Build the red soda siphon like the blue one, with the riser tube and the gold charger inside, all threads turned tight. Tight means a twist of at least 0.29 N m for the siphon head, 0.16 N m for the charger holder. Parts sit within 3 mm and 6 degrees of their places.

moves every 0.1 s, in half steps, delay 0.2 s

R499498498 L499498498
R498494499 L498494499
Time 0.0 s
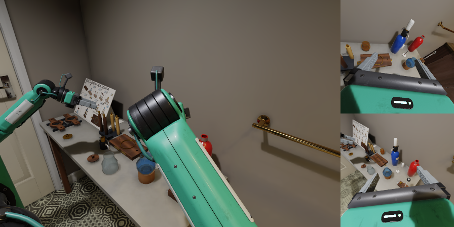C526 R495563368504548588597479507110e537589258 L414595459587544522537473411110e297627420

R498480499e501484502 L498480499e502482499
R498464499e500464500 L498462499e502464499
R499450496e501454502 L499450498e502454501
R499444496e503456510 L499446496e504452507
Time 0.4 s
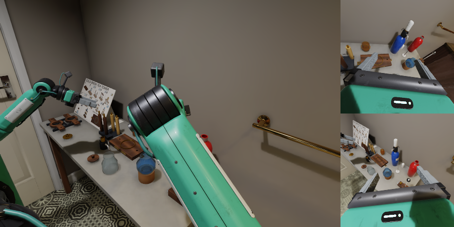C526 R495558369504548588597479507110e537585259 L414591460587544522537473411110e297623421

R499448498e503458510 L498448499e504454505
R498456501e501460504 L498454501e502458501
R498458499e500460500 L499456498e502458499
R499462496e498460494 L499462496e499460496
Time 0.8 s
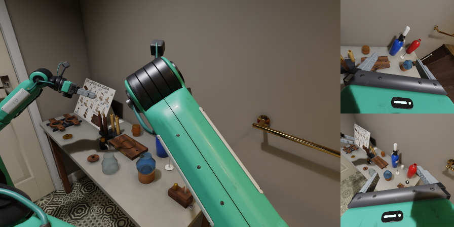C526 R495548368504548587597479507110e537576260 L414581460587544522537473411110e297613421

R499478496e497472490 L499478498e498474494
hold
L498500499
hold
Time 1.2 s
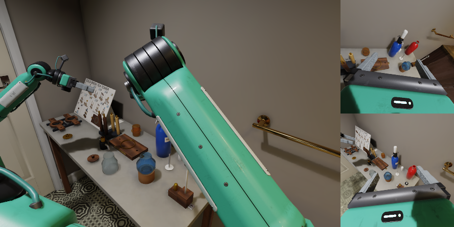C526 R494543368504548588597479507110e537569258 L414576459587544522537473411110e297607420

hold
hold
B505500497
L499498498 B516499488
B530498478
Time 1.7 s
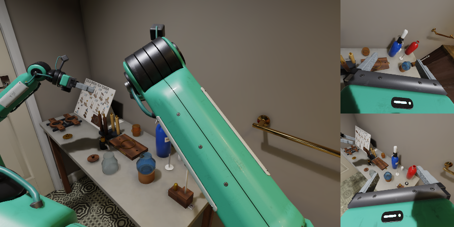C526 R495543368504548588597479507110e537570258 L414576459587544522537473411110e297607421

B541497470
B546497467
B544497469
B535498476
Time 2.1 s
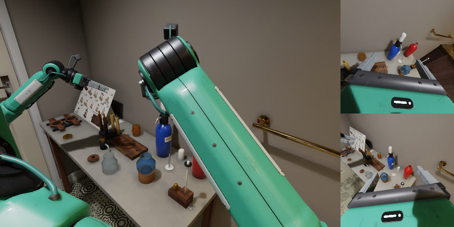C526 R508543371510548587598479500110e543570258 L434576467588544516530473409110e317607440

B521499485
hold
hold
hold
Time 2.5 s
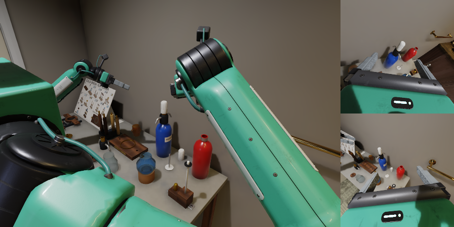C526 R521544373516548586598479494110e547569258 L453576474589544511525473407110e330607450

hold
hold
hold
hold
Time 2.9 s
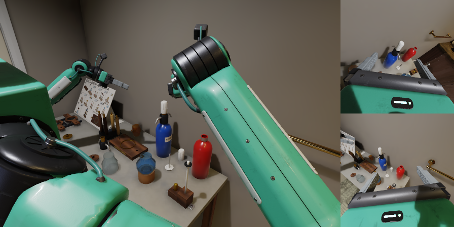C526 R519543372516548586598479494110e547570258 L452576473589544511525473407110e330607450

hold
hold
hold
R502518508490506509500
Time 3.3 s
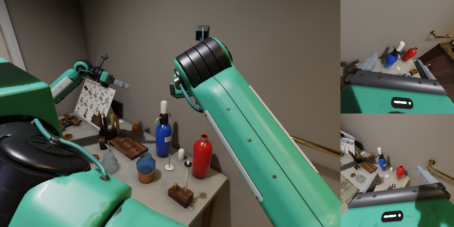C526 R519543372516548586598479494110e547569258 L452576473589544511525473407110e330607450

R506540515480510518460
R510568528473516522460
R511592536468520526460
R505608538465522525460
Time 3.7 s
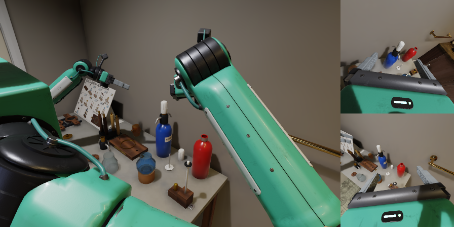C526 R521549375515557581599487491091e549572266 L452576473589544511525473407110e330607450

R500616535467526522464
R492622529466530520500
R489622526468530518500
R488620522469530515500
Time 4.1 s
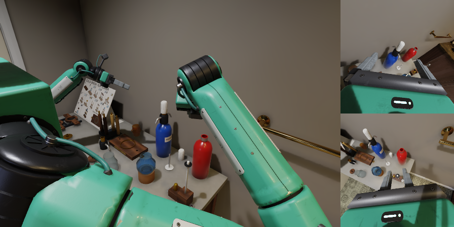C526 R522573384516578561597500475026e550580282 L452576474589544511525473407110e330607450

R487620520472530512500
R488614516476528509500
R493602510479524506500
R497578503485518504500
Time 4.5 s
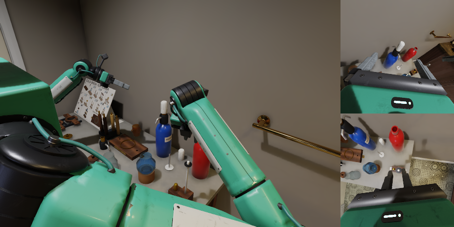C526 R519599389518591539589503454026e546590293 L452576474589544511525473407110e330607450

R498552499490510503500
R499524496496506501500
hold
R499498498
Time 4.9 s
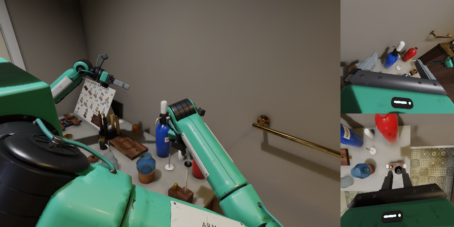C526 R519614390518595527583500444026e544595295 L452576474589544511525473407110e330607450

hold
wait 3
R499496496
hold
hold
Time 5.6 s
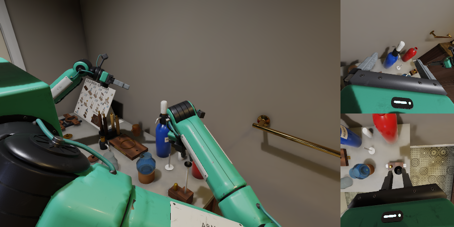C526 R519614390519594527582500443026e544595295 L452576474589544511525473407110e330607450

hold
R504510499
R508524498
R506530498
R501524498
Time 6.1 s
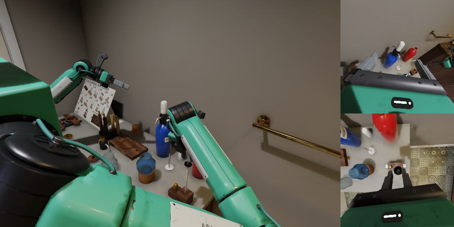C526 R520617390519595527582500443026e544596294 L452576474589544511525473407110e330607450

R499514498
hold
hold
R499498498500500500482
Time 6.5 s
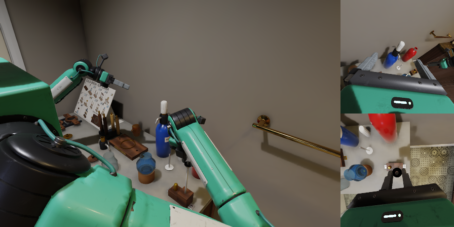C526 R520621390519594527582500443026e543597293 L452576474589544511525473407110e330607450

hold
hold
hold
hold
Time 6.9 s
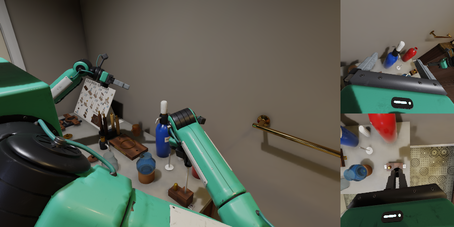C526 R520621390519595527582500443009e543597293 L452576474589544511525473407110e330607450

R498498499500500500497
hold
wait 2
R499476498 L488514501491494511500
R499452498 L474536505483486522500
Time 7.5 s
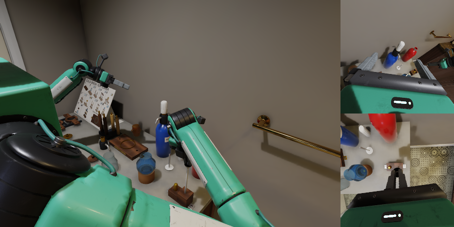C526 R520620390519595527582500443009e543597293 L452576474589544511525473407110e330607450

R499438498e515470516 L457562510479480527500
R499434498e525448516 L443584512479476529460
R500430500e533426513 L432596516480472531460
R501426504e530428516 L428602519482468532460
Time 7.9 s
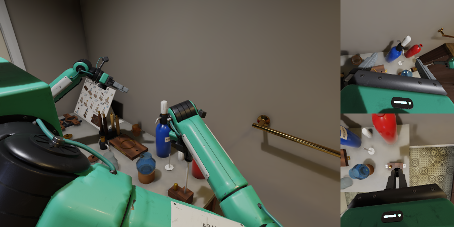C526 R520611390519595527582500443009e546590296 L445586476580559514539466414108e324604449

R509414518e527414530 L426606519483464534468
R519406536e526404538 L426606519483462534500
R528406554e516412549 L424604518479462535500
R531412564e508416556 L422604517474464539500
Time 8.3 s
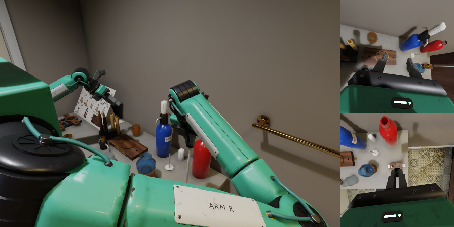C526 R521594393519595527582500443009e552571302 L430609480559578521566468432044e314603445

R535416571e501428560 L423606514469466542500
R536418573502498499500e494442560 L426604511465466545500
R538418572e491430557 L436600508469468544500
R537420570e488430558 L449592504474472539500e523512508
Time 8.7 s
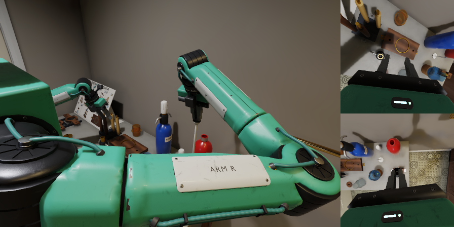C526 R528575407519595526582500443009e553556315 L414632483529595514588480458044e313603444

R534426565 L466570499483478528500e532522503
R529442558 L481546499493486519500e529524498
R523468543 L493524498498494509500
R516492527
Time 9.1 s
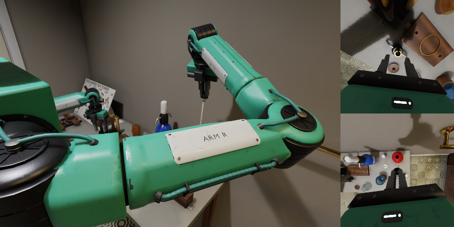C526 R536560423518595526583500444009e549543327 L404650484503600500597497478044e319607444

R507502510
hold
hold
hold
